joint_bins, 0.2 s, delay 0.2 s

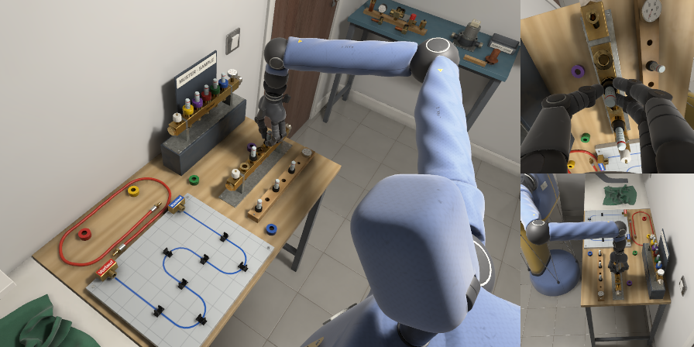R joints 111 54 -121 93 -76 11 -51, 786 -491 134, 0 -1 -100, -100 3 0, 13, tips 0 -17 176, 15 18 178, -15 18 178. Torso joints 735. Camera 85 301 1118, 45 -49 -75, -67 -74 9

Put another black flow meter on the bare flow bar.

123 131 136 128 124 124 203 0 128 128 128 128 128 128 128 128 128 128
